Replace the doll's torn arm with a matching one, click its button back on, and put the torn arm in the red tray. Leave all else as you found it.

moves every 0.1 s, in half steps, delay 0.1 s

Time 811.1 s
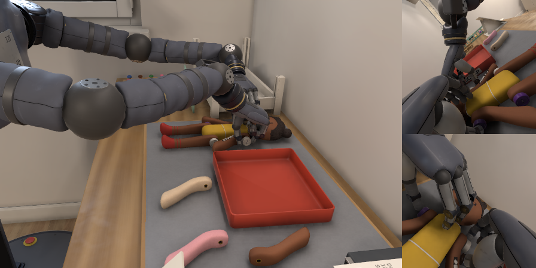C527 R534603439500599511595497531014t516525624i515563625m506544570r490540562l479539555e459551364 L529597460508593464486537592051t515488624i522422626m504421626r486417621l473415609e450562520

Rm500499503 Lm500497500
Rm500499504r500500502
Rm500500502r500500502l500500502 Li500499500
Rt500501500m500500502
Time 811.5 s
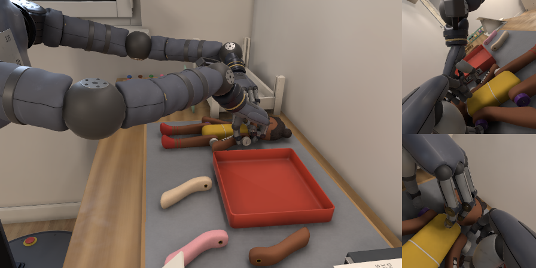C527 R534603440500599511595497531018t515523624i515569625m506543573r491540564l479539557e459551364 L529597461508593465486536592054t515488624i521419626m504419625r487418622l473415609e450560521

R498498499r500500502
R496498501l500500501
R496498501t500501500
hold
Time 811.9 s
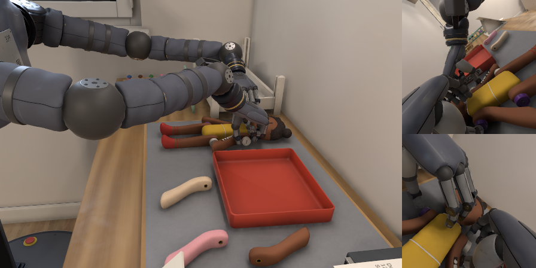C527 R534603440500599511595497531017t515524624i515569625m507543574r491540566l478539559e459550364 L529596461508593465486536592054t515488624i521419626m504419625r487418622l473415609e450560521

hold
R501498490 L501512498
R503496482 L502526494
R502498492 L502534494
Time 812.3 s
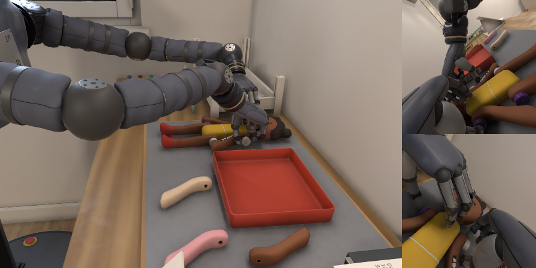C527 R533603438500599511595497531017t515524624i515569625m507543574r491540566l478539559e459550363 L530598460508593465486536592054t515488624i521419626m504419625r487418622l473415609e450560521

R500500508 L500532500
R501502513 L499534502
R503504503500502500500 Li500501500
R504504499 L501532498
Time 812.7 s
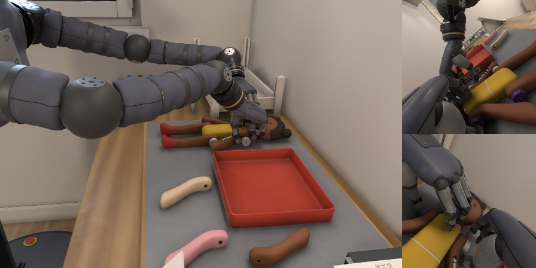C527 R533602439500599511595496531017t515524624i515569625m507543574r491540566l478539559e459550364 L530600460509592462487539591056t515488624i521417625m504417625r488416621l473415609e450562520

hold
Li500502500
Li500503500
R506506500 Lm501502501r500502501
R509508498
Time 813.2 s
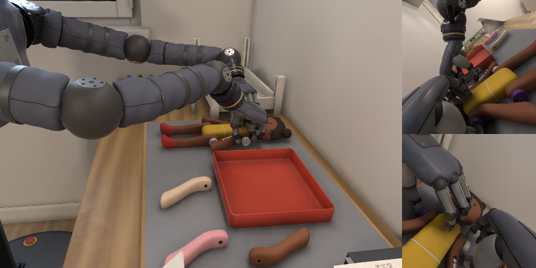C527 R533602439500599511595496531017t515524624i515569625m507543574r491540566l478539559e459550364 L530600460510592461487540591056t515488624i521417625m504417625r488417621l473415609e450563520

Li500504500m501502501
Li500504501
Lm501503501
Lr499501499
Rt500503500i500497500
R504504501t500504500i500495500 Li500504500
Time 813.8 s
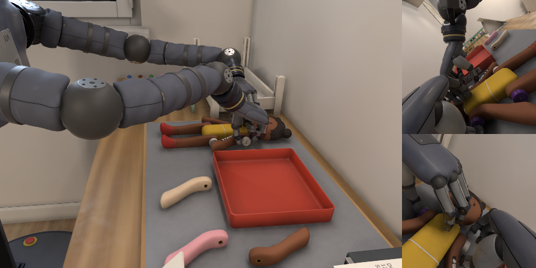C527 R534602439500599511595496531017t515524624i515569625m507543574r491540566l478539559e459551364 L530600460510592461487540591056t515488624i521417626m504417625r488418622l473415609e450563520

R505504503502498501500t500504500 Li500505500r499501500
Rt500499500i500495500
Ri500495500
Ri500495500
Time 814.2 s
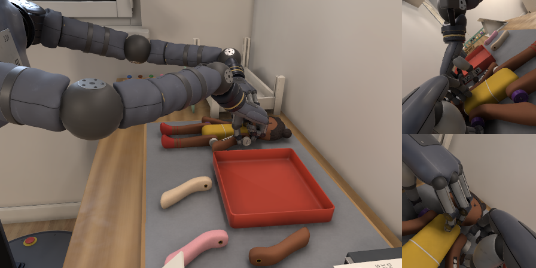C527 R534602440500599512595496531013t515526625i515564625m507543574r491540566l478539559e459551364 L530600460510592461487540591055t515488624i521418625m504418625r488418621l473415609e450563519

Ri500495500 Lm500503501
Rt501507499i501494498 Lr499500500
Rt502520495i503483493m500500497r500500498l501500498
Rt503524493i504480491r500500497
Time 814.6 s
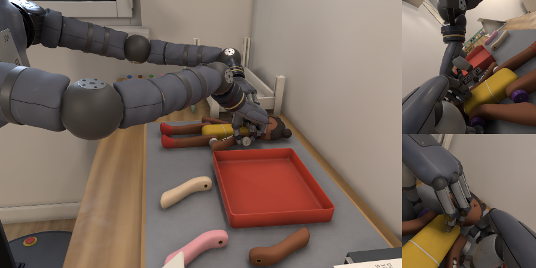C527 R534602440500599512595496531012t515525624i515560626m507543574r491540566l478539559e459551364 L530599460510592461487540591055t515488624i521418625m504418625r488418621l473415609e450563520

Rt502523493i504480492m500500497l501501497 Lt499500500
Rt502524492i504478491m500500497r500500497 Li501505500
Rt502528490i504473488m500500497r500500497l501500498
Rt503535485i504467482m500500497l500500498 Lr499499501
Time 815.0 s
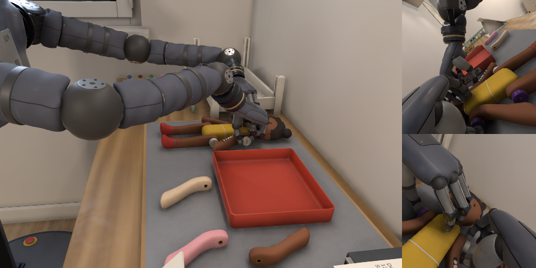C527 R534602439500599512595496531009t516527624i519560625m507544571r491540563l479540556e459551364 L530599460510592461487540591056t515488624i521418625m504418625r488418621l473415609e450563520

R502504499t503540481i505462477m500500497r499500497l500500498 L499540502
R505504489m500500497l500500498 L499548504
R506504483t503532487i507469484m500500497r500501497l500501498 L498556506
R509506480t503535485i507466481m500500497l500501498e501490488 L500562506i501507500m500505501
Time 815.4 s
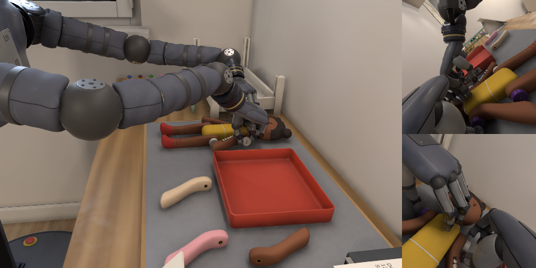C527 R534602439501599512595496532008t516529624i516559625m507544567r490540559l479540554e459551363 L530600460510591461487541591057t515488624i521417625m504417625r488417622l473415609e450563520

R512508476t502539481i508462477m500500497r500501498l500501498e501490488 L500562506
R513508472t503543477i509459473m500501498r499501499e500496485 L500560508i501510500m500508501r498503500
R510508484499500502500t504538482i508463478m500501498r499501499l500501499e497502489 L500560508t500501500i501512500m500509501r498504500
R510508486t506530488i506469484m500501498r500501498l500501498 L499560510m500510500r498505500
